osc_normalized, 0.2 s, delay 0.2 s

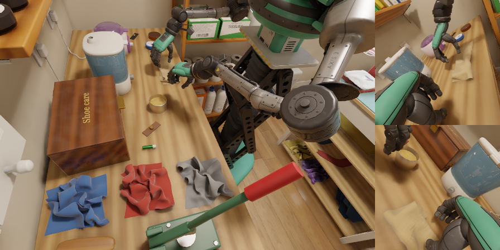R 368 -229 68, -5 -3 -100, 88 47 -6, 48, tips 15 16 124, 21 78 125, 4 78 125, -13 79 122, -27 81 109. L 330 -24 102, 14 -19 -97, -56 79 -24, 24, tips 15 -27 125, 21 -67 126, 4 -67 125, -13 -67 122, -27 -69 109. Base. Camera 492 596 614, -21 -59 -78, -97 22 10

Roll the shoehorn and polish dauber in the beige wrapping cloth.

[0.033, -0.146, 0.045, 0.010, -0.031, -0.088, 0.17, 0.000, 0.006, 0.000, 0.000, 0.000, 0.000, 0.000, -0.008, 0.000, 0.000, 0.000, 0.000, 0.000, 0.000, 0.000, 0.000, 0.000, 0.000, 0.000, 0.000, 0.000, 0.50, 0.000, 0.000, 0.000, 0.000, 0.000, 0.000, 0.000, 0.000, 0.000, 0.000, 0.000, 0.000, 0.000, 0.000, 0.000, 0.000, 0.000, 0.000]
